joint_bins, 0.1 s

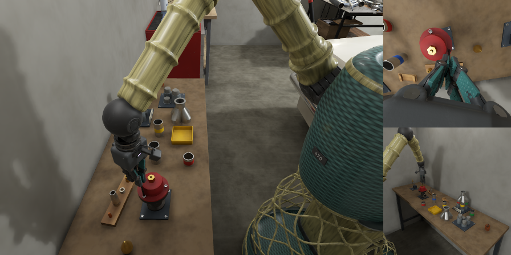R joints 141 5 24 98 -29 -49 80, 761 -62 199, 3 -5 -100, 69 72 -1, 4. Torso joints 589. Camera 688 374 735, -17 -75 -64, -98 22 0

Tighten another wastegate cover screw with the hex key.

128 128 128 128 128 128 128 0 128
